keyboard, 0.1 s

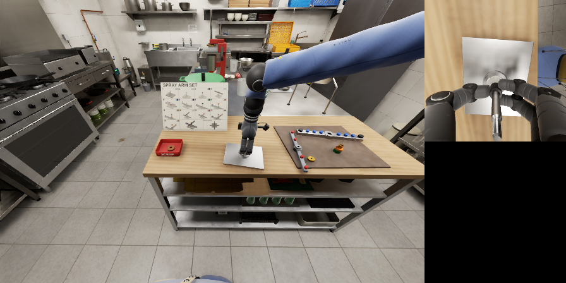R 166 505 527, 0 100 -1, -19 -1 -98, 10, tips 0 -19 159, 15 14 159, -15 13 160. Base. Camera 1409, 0 65 76, 100 0 0

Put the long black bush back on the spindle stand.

> f1 x10
